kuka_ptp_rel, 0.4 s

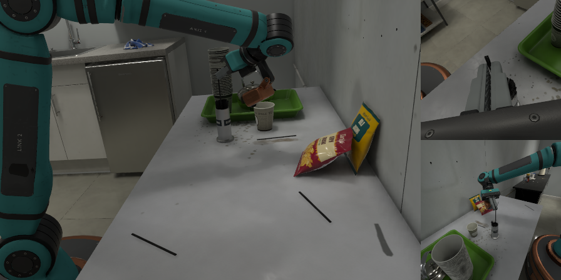R joints -39 11 97 50 107 56, 418 501 217, -83 27 -48, 31 95 0, 3. Camera 857 -414 431, -44 81 -38, 89 44 -11

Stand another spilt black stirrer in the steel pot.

PTP_REL {A1 -0.01, A2 1.41, A3 3.37, A4 -0.95, A5 -3.10, A6 -3.75}
GRIP(0.4)
